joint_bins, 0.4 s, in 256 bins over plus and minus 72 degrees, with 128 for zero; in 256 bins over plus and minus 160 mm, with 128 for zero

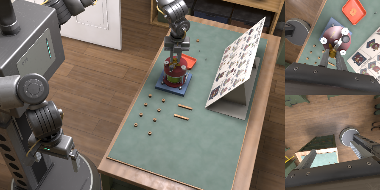R joints 158 38 -140 107 -78 46 -135, 440 -371 458, 0 0 -100, -99 -10 0, 110. L joints 115 45 -130 88 -68 18 -118, 552 430 201, 0 0 -100, 93 37 0, 22. Torso joints 848. Base. Camera 868 -813 1418, -23 61 -76, 93 37 2

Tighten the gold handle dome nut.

128 128 128 128 128 128 128 255 131 126 122 129 133 130 62 86 128 128 128 128
